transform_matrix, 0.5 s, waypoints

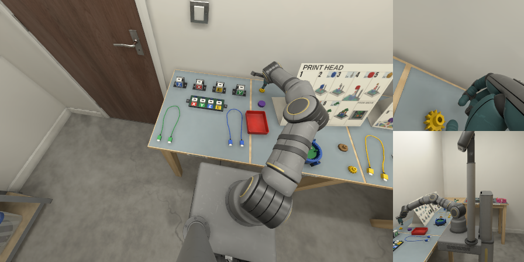R 697 -98 48, 5 -3 -100, 87 -48 5, 14, tips 14 20 90, 14 58 91, 5 36 63. Base. Camera 3 171 687, 46 9 -89, 19 -98 0
matrix: 0.485 0.873 0.046 0.697 0.874 -0.485 -0.028 -0.098 -0.002 0.054 -0.999 0.048; gripper: 0.014; thumb: 0.014 0.020 0.090; index: 0.014 0.058 0.091; middle: 0.005 0.036 0.063
base: 0.000 0.000 0.000

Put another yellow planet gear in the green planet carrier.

matrix: 0.486 0.873 0.047 0.700 0.874 -0.485 -0.028 -0.097 -0.002 0.055 -0.998 0.008; gripper: 0.015; index: 0.013 0.059 0.091
